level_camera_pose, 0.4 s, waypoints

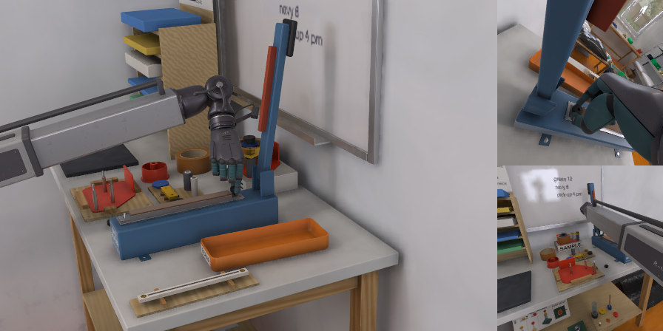R -52 562 1368, 0 100 0, 18 0 -98, 1, tips 15 32 121, 16 64 122, 7 33 78, -8 29 71, -16 30 61. Base. Camera 1444, -1 35 94, 100 4 0
R487641592500600500518500402001t500500500i500500500m500500500r500500500l500500500 B500500500

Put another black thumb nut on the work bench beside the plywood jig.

R487640592500600500559500419000t501512496i502488497m500499495r500499495l501500499
